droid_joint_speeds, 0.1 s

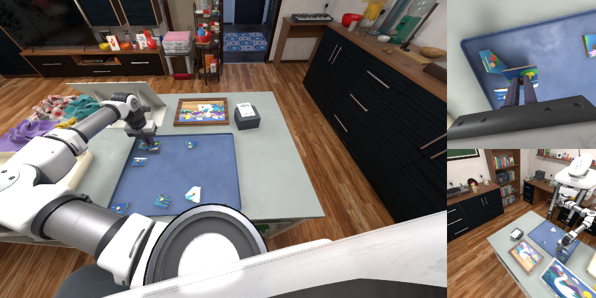R joints -68 99 101 90 81 79 -13, 749 228 68, -1 0 -100, -13 -99 0, 10. Torso joints 628. Base. Camera 243 -16 612, 59 -13 -80, -21 -98 0

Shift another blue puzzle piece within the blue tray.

[0.35, -0.15, 0.10, -0.34, 0.07, -0.06, -0.02, 1.00, 0.000, 0.000, 0.000, 0.00]
